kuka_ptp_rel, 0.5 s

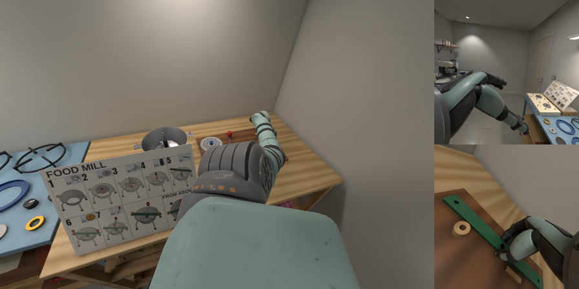R joints -28 43 69 51 31 -87 100, -173 -803 25, -1 -2 -100, -87 -49 1, 19, tips 13 22 104, 18 53 105, 3 54 105. L joints 29 123 18 133 -121 70 -72, 388 250 585, 70 -47 -54, -67 -69 -27, 81, tips 13 10 103, 18 -89 104, 3 -89 105. Torso joints 350. Base. Head -80 43. Camera 21 -82 626, 10 -72 -69, -98 -17 3

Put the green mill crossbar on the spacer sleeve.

R: PTP_REL {A1 -0.92, A2 -0.35, A3 2.38, A4 4.33, A5 1.77, A6 -5.02, A7 0.34}
R: GRIP(4.5)
L: PTP_REL {A1 0.00, A2 -0.06, A3 -0.05, A4 -0.01, A5 -0.04, A6 0.00, A7 -0.03}
